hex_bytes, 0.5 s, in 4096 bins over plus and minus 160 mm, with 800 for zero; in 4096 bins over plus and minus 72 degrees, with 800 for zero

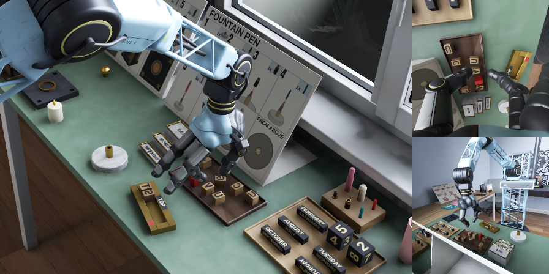R 59 1011 1169, -4 100 -2, -88 -5 -47, 31, tips 0 -29 176, 30 125 156, 0 26 177, -30 125 156. Camera 1113, 3 62 79, 100 -4 0

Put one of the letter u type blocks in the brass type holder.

82A78B976800800800CA9800800800800800800800800800800800800
